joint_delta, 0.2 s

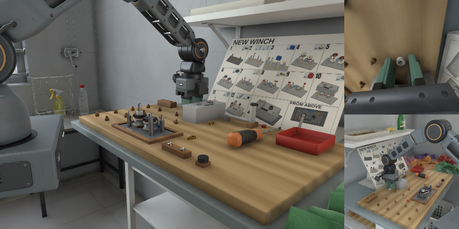R joints -17 45 84 0 51 87, 568 157 37, -1 0 -100, 94 34 0, 29. Torso joints 449. Camera 234 -589 219, 33 92 -24, 94 -34 0

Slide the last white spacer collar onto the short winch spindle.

R500504502500492500500
